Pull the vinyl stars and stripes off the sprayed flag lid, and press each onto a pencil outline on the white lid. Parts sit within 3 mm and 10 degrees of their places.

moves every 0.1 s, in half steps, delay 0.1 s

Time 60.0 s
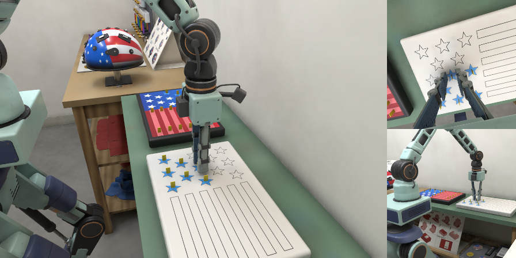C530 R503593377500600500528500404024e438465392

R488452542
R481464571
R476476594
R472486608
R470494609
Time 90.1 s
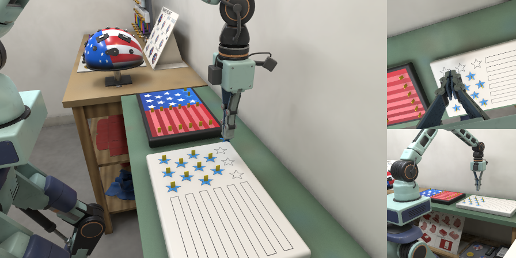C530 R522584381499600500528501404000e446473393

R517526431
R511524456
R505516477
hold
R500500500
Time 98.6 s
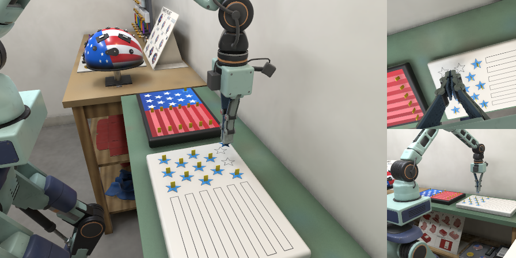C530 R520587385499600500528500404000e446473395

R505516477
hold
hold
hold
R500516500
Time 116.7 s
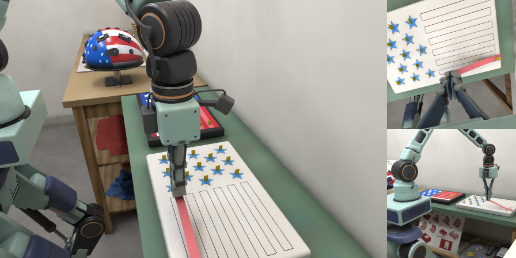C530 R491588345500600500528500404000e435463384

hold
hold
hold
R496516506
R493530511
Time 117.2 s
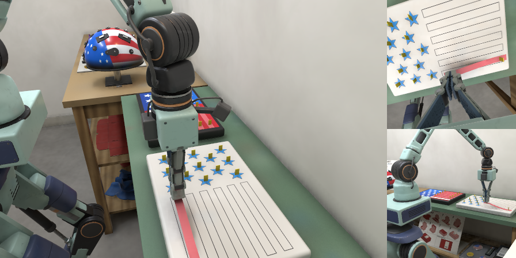C530 R491591346500600500528500404000e436464384

R494528513
R496518508
R497514505
R501512502
hold
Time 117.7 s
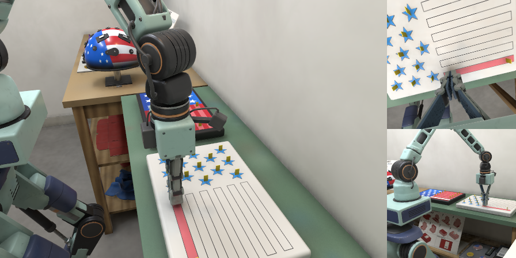C530 R490595347500600500528500404000e437465384

R500510500
hold
hold
R500510500500500500518
hold
hold
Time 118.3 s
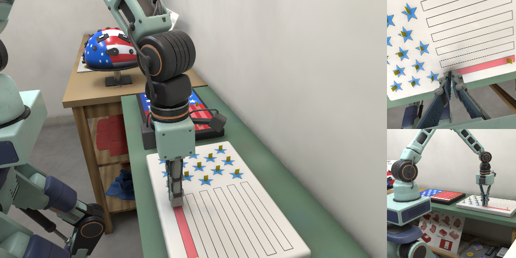C530 R490596348500600500528500404022e438465384

hold
hold
hold
R500488500
R500466500
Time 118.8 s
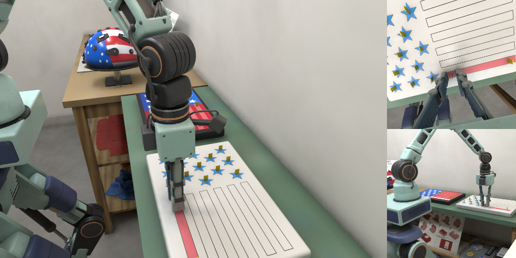C530 R490596348500600500528500404024e437465384

R497452516
R493452542
R488462571e463474542
R482474594
R481488609
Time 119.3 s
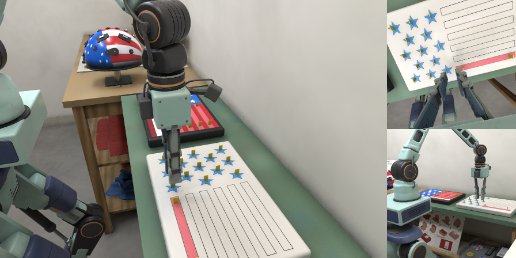C530 R487585362501600500528500404024e427458392

R480494612
R480498614
R480500612501500502500
R480500612
R480500612
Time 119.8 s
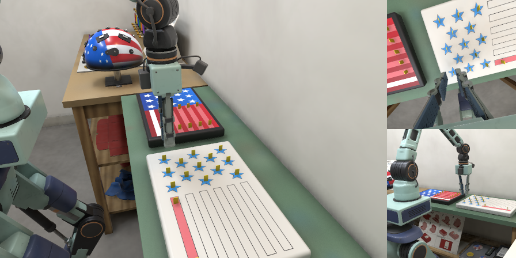C530 R481584395500600499528499404024e418454402

R480500612
R479502610
R480500612
R480500614
R480502614
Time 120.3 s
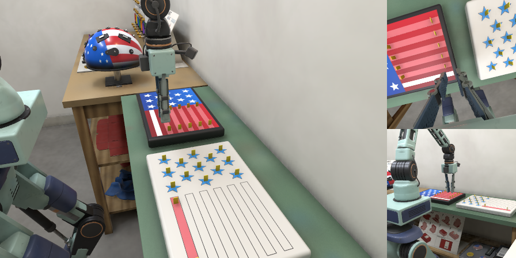C530 R477584423500600499528499404024e413454412

R480504612e492512547
R480510607
R482520599
R485526583
R490526560
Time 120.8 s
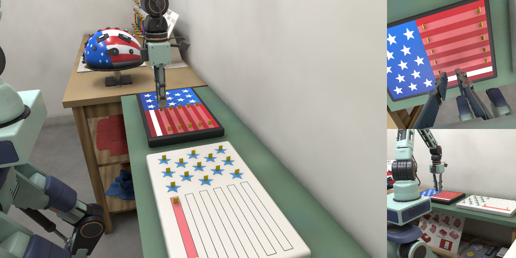C530 R472588450500600499528499404024e413459424

R493520536
hold
R501502502
hold
hold
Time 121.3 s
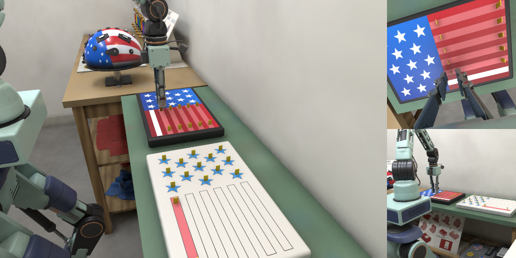C530 R471591455500600500528500404024e414461427

R500514500
R498528501
R498526501
R500514500
hold
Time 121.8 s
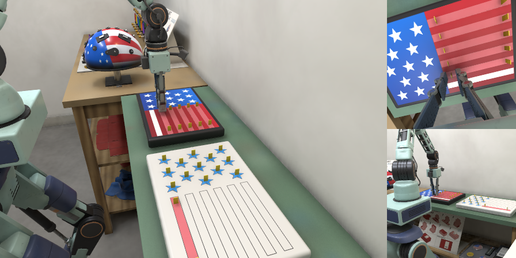C530 R471595455500600500528500404024e416462429

hold
R500500500500500500476
hold
hold
hold
hold
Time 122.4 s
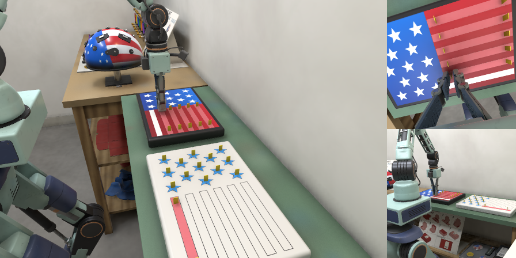C530 R471595455500600500528500404001e416462429

hold
hold
hold
hold
hold
R501484496
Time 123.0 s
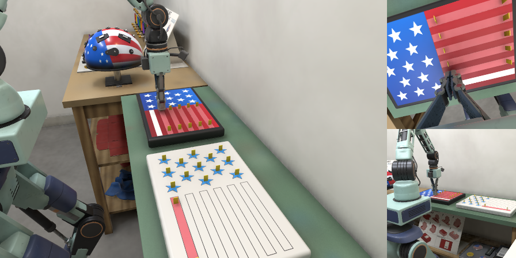C530 R471595455500600500528500404000e416462429

R503468491
R505456477
R510456467
R512454465
R510452467
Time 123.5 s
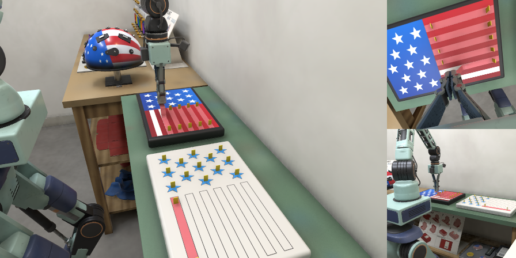C530 R473584449500600500528500404000e412457422

R510452467
R510452467500500500500
R510452467
R512450467
R512446460
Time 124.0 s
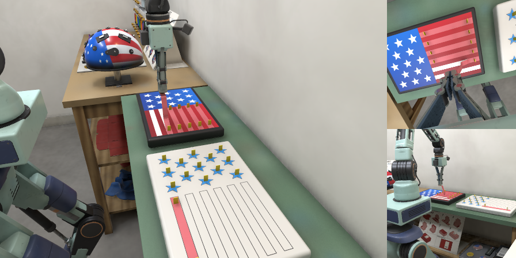C530 R476570438499600500528500404000e408453413

R515440451
R519440431
R524450412
R528466400
R529482396
